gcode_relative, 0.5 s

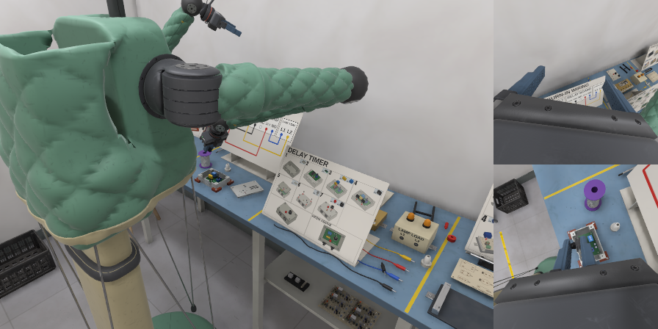R 481 193 191, 10 57 -81, 98 -17 0, 18. L 728 244 656, 74 -45 -51, -56 -82 -9, 110. Base. Camera -373 -815 840, 65 59 -49, 67 -74 -1

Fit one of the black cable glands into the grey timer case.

T1 G91 G1 X-16.9 Y23.2 Z-91.8 A-0.3 B0.1 C7.9 S0.0
T2 G91 G1 X-0.1 Y0.1 Z0.0
